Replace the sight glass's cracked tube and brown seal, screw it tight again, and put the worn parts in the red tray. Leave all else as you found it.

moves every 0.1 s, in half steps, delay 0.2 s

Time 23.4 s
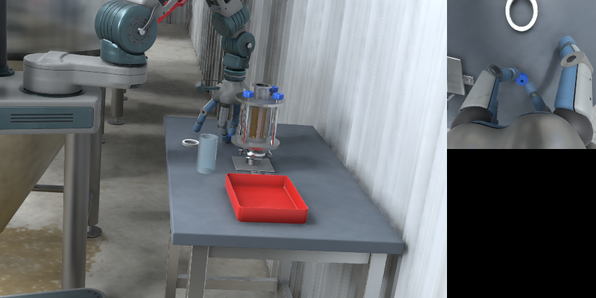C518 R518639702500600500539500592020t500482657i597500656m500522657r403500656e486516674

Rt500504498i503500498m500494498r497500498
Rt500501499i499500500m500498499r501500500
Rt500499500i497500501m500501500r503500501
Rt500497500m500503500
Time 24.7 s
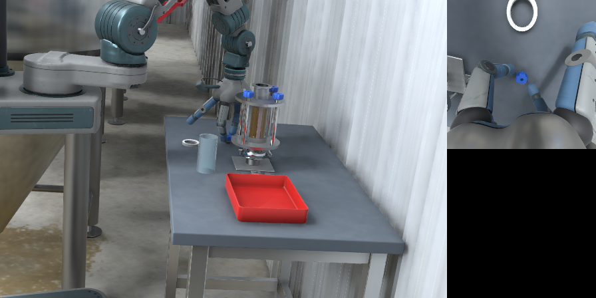C518 R518636702500600501539499592040t500470658i622500640m500530657r378500640e484514673

R501408494500508500500
R503396492500508500500
R506390485498508500500
R512390480498508502500
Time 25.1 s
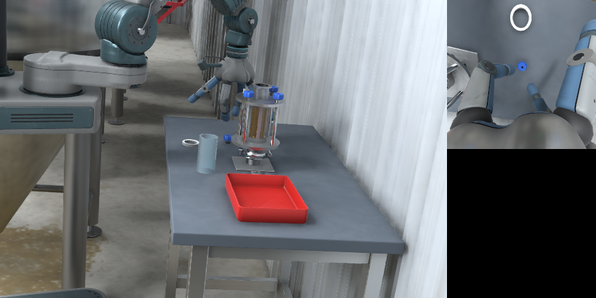C518 R518618701500600501544499590040t500470658i624500638m500530657r376500638e476505665

R515392474498510502500
R520394465500510500500
R524402454500510500500
R529414446500508502500
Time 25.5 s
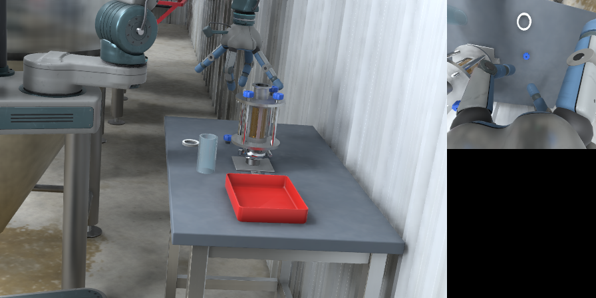C518 R521595696500600501550499587040t500470658i624500638m500530657r376500638e468500656

R536438433498508502500
R542460420498508500500
R548480407500508500500
R551494400500510500500
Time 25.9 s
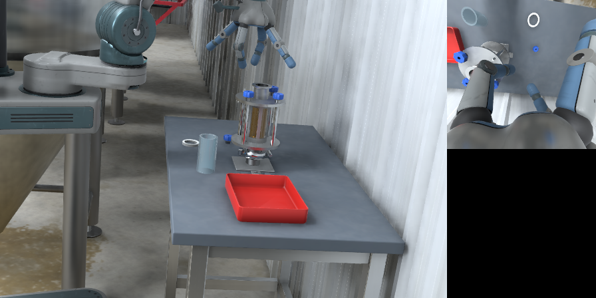C518 R528581682500600501555500584040t500470658i624500638m500530657r376500638e466498648

R553502398500510500500
R552508402498508500500e531512462
R545518413498508500500
R537530431500508500500
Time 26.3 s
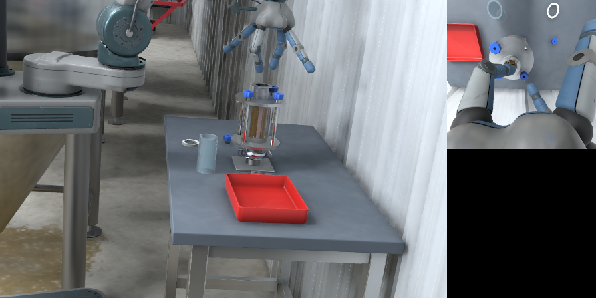C518 R539581662500600501560500580040t500470658i624500638m500530657r376500638e471500641

R523540459504506503500
R512548480507502507500
R505546491508502511500
R502538498508502511500
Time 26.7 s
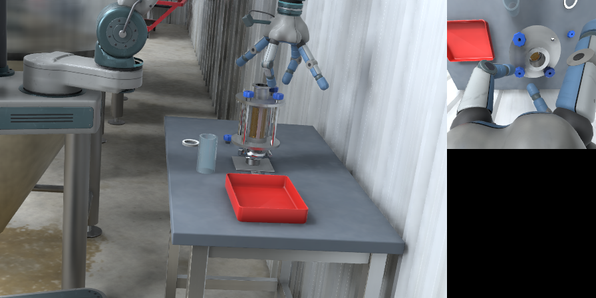C518 R544589652497600503563500578040t500470658i624500638m500530657r376500638e478503636

R500522500507500507500
hold
hold
hold
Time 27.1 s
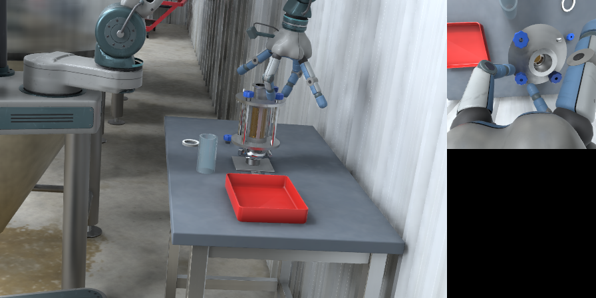C518 R544594651491599508563500577040t500470658i624500638m500530657r376500638e483506635

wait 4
R510500487
R517500474
R507500463
R491500465
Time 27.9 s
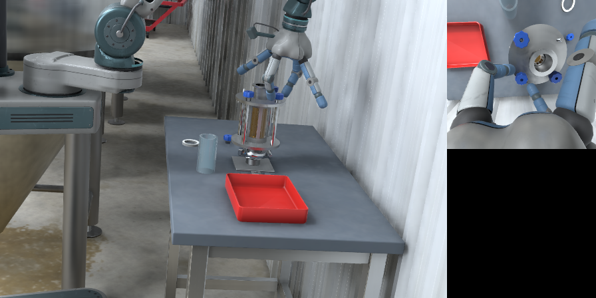C518 R545594650491599508563500577040t500470658i624500638m500530657r376500638e484506634

R479498491
R470498520
R460500534m500499500
R455500538m500495499
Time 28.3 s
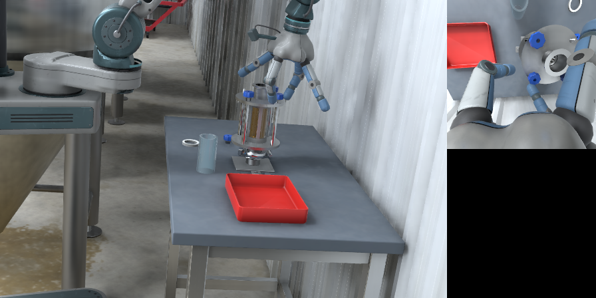C518 R544594645492599508564499577043t500470658i624500638m500532658r376500638e481505632

R492500549m500491498
R538500560m500491498
R551502534m500498499
R541502491
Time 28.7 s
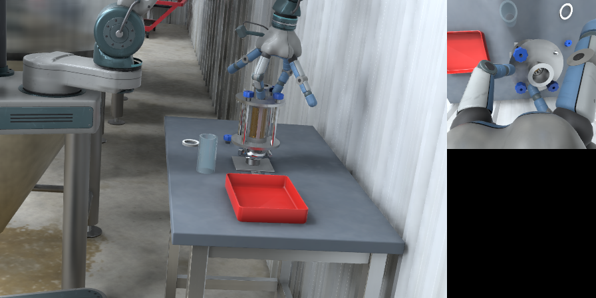C518 R540593654492599508563499577040t500470658i624500638m500530658r376500638e481505637

R540498466t500502499m500502500
R546502464t500506498
R508502453
R462498440500500498500t500506498
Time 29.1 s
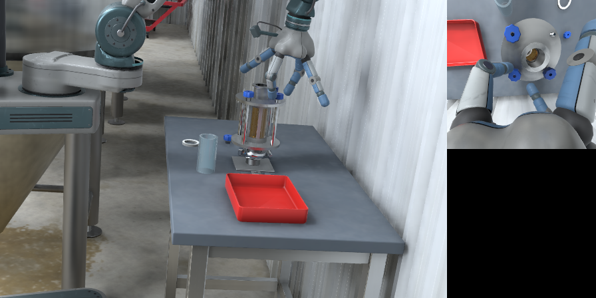C518 R549594653491599508564500577044t500466659i624500638m500529657r376500638e488509636

R447496465t500501500
R459498509t500499500
R462502535m500499500
R455502538
